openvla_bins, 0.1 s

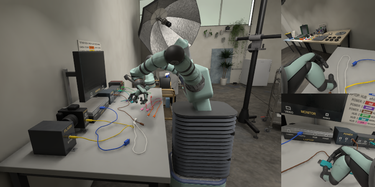R -64 70 1139, -26 93 -26, -87 -11 48, 5, tips 15 26 91, 15 50 92, 5 37 54. L -10 59 825, -31 94 -12, -75 -16 64, 13, tips 14 -22 90, 14 -57 92, 5 -37 62. Base. Camera 423, -2 -96 -27

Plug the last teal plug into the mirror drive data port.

127 116 140 128 136 130 0 128 129 128 128 127 128 128 129 127 128 128 128 128 128 128 41 128 128 128 128 128 128 128 128 128 128 128 128
